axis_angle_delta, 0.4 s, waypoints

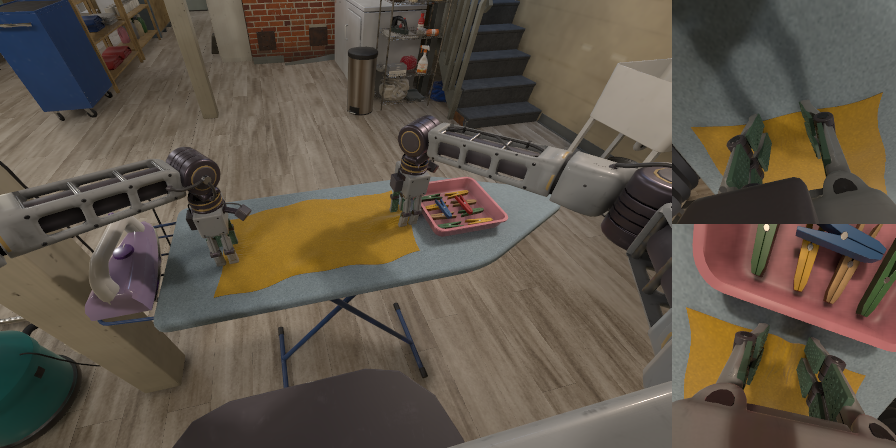R 638 -330 899, 0 -1 -100, -100 -4 0, 49. L 610 144 898, 0 0 -100, 100 5 0, 51. Camera 106 -18 1446, 69 -15 -71, -22 -98 0

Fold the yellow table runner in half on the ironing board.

right position: -0.5 -0.1 -0.2; rotation: 0.20 0.95 0.24 0.7; gripper: 2.9
left position: -0.3 0.0 -0.1; rotation: -0.14 -0.98 0.12 0.5; gripper: 3.3
